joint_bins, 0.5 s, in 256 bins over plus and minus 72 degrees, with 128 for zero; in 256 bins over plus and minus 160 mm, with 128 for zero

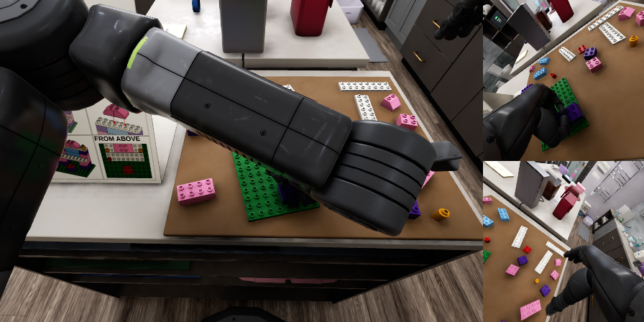R joints 134 63 -85 109 -91 92 -134, 481 -288 224, 0 0 -100, 100 0 0, 96, tips 15 -12 123, 21 106 124, 4 106 125, -13 107 122, -28 104 102. L joints 119 -3 -94 113 75 -102 128, 381 -86 36, 1 -1 -100, -97 -24 -1, 0, tips 18 -35 107, 19 -53 107, 6 -44 74, -10 -40 66, -22 -39 59. Torso joints 166. Base. Head 2 42. Camera 169 1 386, 60 3 -80, 3 -100 -1

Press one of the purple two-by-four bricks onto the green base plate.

128 128 128 127 128 128 127 255 128 128 128 128 128 128 128 128 128 128 128 128 128 128 128 126 127 125 127 125 129 129 0 128 125 128 128 128 128 128 128 128 128 128 128 128 128 128 127 128 128 128 128 128
